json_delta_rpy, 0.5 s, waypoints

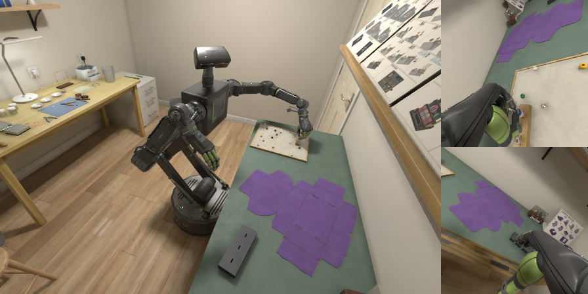R 256 -441 251, 0 0 -100, 100 0 0, 96, tips 15 -12 123, 21 106 124, 4 106 125, -13 107 122, -28 104 102. L 579 275 57, 0 1 -100, -63 78 0, 1, tips 18 -34 107, 19 -57 108, 7 -45 64, -10 -42 57, -22 -41 52. Base. Camera 588 -1036 835, -32 73 -60, 89 45 6

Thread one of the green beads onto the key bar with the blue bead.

{"right": {"position": {"x": -0.1, "y": 0.1, "z": 0.0}, "rotation": {"roll": 0.0, "pitch": -0.1, "yaw": 0.0}}, "left": {"position": {"x": 0.1, "y": 0.1, "z": 0.1}, "grip": 0.14, "thumb": {"thumb_x": 0.0, "thumb_y": 7.6, "thumb_z": -0.1}, "index": {"index_x": -1.6, "index_y": -9.3, "index_z": -0.4}, "middle": {"middle_x": 0.0, "middle_y": 0.7, "middle_z": 5.7}, "ring": {"ring_x": 0.5, "ring_y": 2.5, "ring_z": 3.8}, "little": {"little_x": 1.0, "little_y": 2.0, "little_z": 3.2}}, "base": {"forward": -0.2, "left": 0.1, "turn_left": 0.0}}
